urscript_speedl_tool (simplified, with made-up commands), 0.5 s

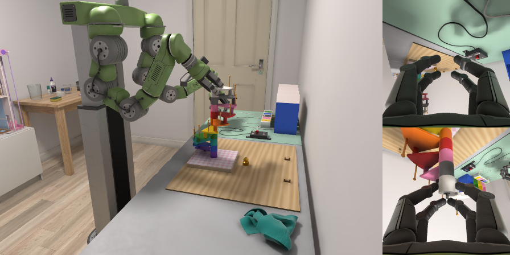R 101 203 1110, 67 69 26, -35 -1 94, 30, tips 18 -22 146, 18 25 146, -18 9 146, -18 -8 146. L 169 410 1526, 22 71 -66, 95 0 31, 24, tips 18 21 145, 18 -18 145, -18 -18 145, -18 18 145. Base. Camera 1310, 0 31 95, 100 1 0

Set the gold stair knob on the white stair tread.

right: speedl(in_tool([0.003, -0.002, -0.080, 0.00, 0.00, 0.00]), a=5)
right: rq_move(161)
right: set_thumb([0.000, -0.010, 0.001])
right: set_index([0.000, 0.006, 0.000])
right: set_middle([0.000, 0.031, 0.002])
right: set_ring([0.000, -0.031, 0.002])
left: speedl(in_tool([-0.255, -0.059, 0.063, 0.22, 0.01, 0.21]), a=5)
left: rq_move(180)
left: set_thumb([0.000, 0.002, 0.000])
left: set_index([0.000, -0.004, 0.001])
left: set_middle([0.000, -0.004, 0.001])
left: set_ring([0.000, 0.005, 0.001])
set_base([0.000, 0.000, 0.000])
